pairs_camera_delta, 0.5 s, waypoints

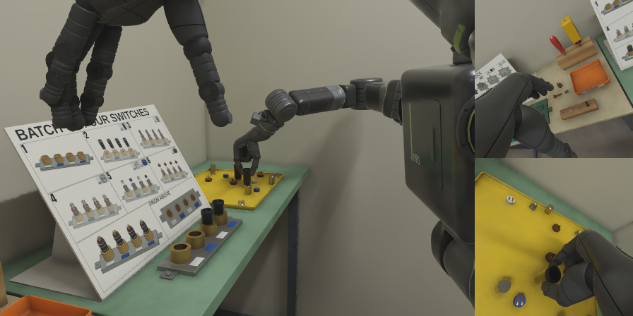R 27 38 1131, 1 98 22, -82 -12 56, 10, tips 15 28 124, 16 63 126, 6 44 70, -10 40 61, -21 40 56. L -72 -38 315, 2 97 22, 99 1 -13, 96, tips 15 12 123, 21 -106 124, 4 -106 125, -13 -107 122, -28 -104 102. Base. Camera 343, -2 -98 -22

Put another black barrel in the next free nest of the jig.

R: position x=-12 y=-59 z=-52 grip=-10 thumb thumb_x=+2 thumb_y=+18 thumb_z=-6 index index_x=+3 index_y=-18 index_z=-6 middle middle_x=+0 middle_y=+0 middle_z=-5 ring ring_x=+0 ring_y=+1 ring_z=-4 little little_x=+0 little_y=+1 little_z=-3 | L: position x=+0 y=+0 z=+0 | base forward=+0 left=+0 turn_left=+0.0
